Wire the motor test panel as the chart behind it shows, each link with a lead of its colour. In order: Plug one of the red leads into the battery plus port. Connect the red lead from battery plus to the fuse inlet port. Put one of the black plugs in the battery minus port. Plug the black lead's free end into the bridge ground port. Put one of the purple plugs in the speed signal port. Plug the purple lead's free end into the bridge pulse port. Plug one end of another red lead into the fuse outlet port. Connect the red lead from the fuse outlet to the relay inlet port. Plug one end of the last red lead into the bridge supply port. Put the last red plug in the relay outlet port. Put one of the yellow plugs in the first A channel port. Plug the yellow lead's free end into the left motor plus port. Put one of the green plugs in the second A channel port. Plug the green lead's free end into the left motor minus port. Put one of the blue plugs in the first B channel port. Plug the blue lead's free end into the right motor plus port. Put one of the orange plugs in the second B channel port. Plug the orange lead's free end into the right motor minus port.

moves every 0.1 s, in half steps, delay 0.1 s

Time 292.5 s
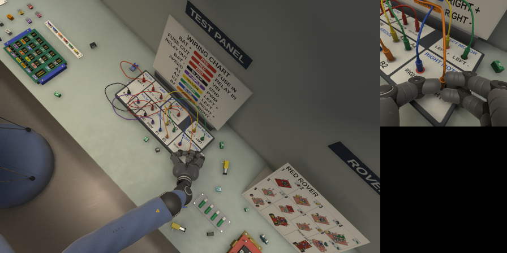C571 R546807314519563575598494481002t500484658i515510657m485506658e434705209

R496504499500500500500
R496496499504500499500
R496488501
R495484503
R497484504500500498500
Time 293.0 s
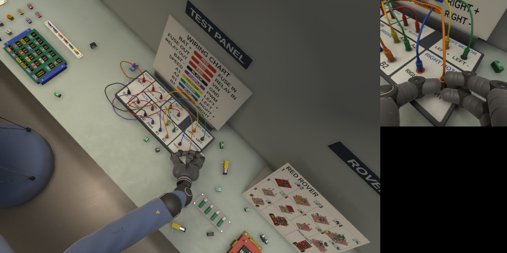C571 R546807314519562576598494480002t500484659i515510659m485506658e433705208

R497486504t500506497
hold
Rm500499500
hold
R498496500i500495498
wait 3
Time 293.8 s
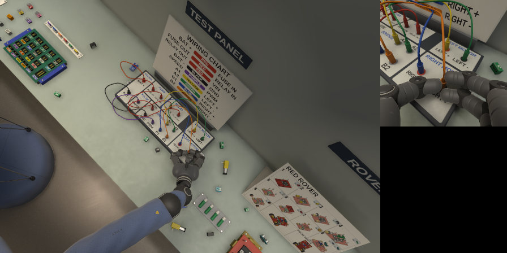C571 R546805314519562576598494480000t500486659i515510660m485506658e433705207

R498496502t500505497
Rt500502498i500498499m500503501
R500494502t500495500i500506500m500511502
Rt500489501i500513500m500517502
R497494504t500488502i500514500m500516501
Rt500492500
Rt500497499
hold
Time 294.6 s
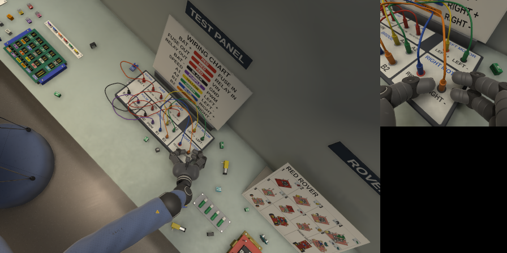C571 R546805315519562576598494480026t500474660i515523660m485523660e433704208

hold
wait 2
R496492497
R495488493
R493474484
R490458478
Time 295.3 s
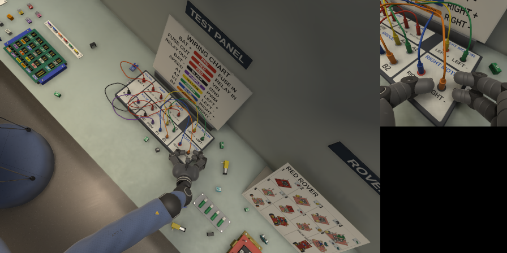C571 R546804313519562576598494480029t500474658i515525660m485525660e432704207

R487438471496498497500
R484420466491494496500
R473412462475488493500
R463414458461480489500e494462489
R455418457451472489500e505476505
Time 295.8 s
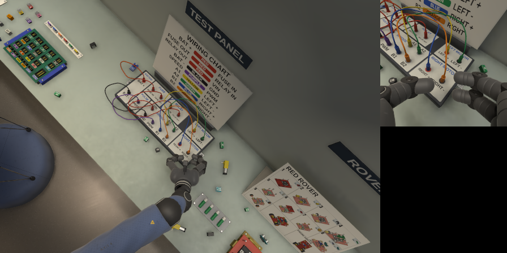C571 R542786304519570569598487487029t500474658i515525660m485525660e427696199

R452428454447466490500e517474519
R460444464454470493500
R474460477468480498500
R484480489482488501500
hold
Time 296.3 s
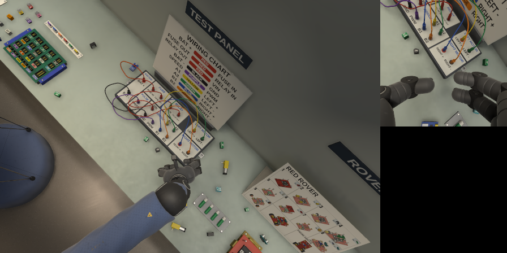C571 R532772294512589544597479515029t500474658i515525660m485525660e428688199

hold
hold
hold
hold
R496496501
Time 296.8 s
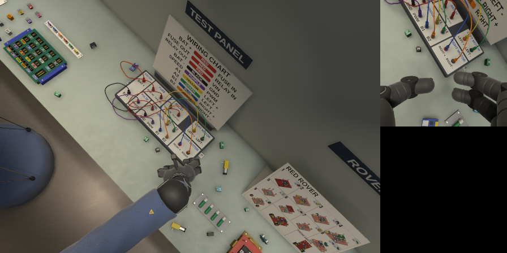C571 R532772294511590543597480517029t500474658i515525660m485525660e429687200

hold
hold
hold
hold
hold
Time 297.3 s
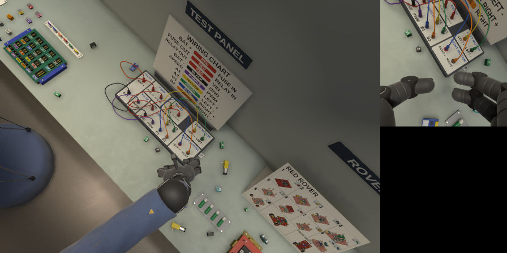C571 R532772294511590542597480517029t500474658i515525660m485525660e429687200

hold
hold
hold
hold
hold
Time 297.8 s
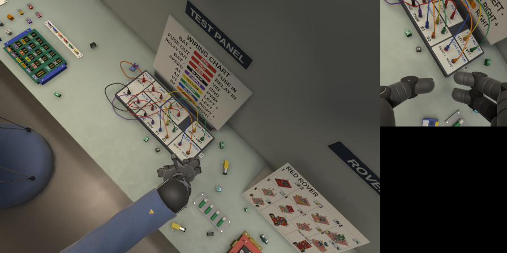C571 R532772294511590542597480517029t500474658i515525660m485525660e429687200

done
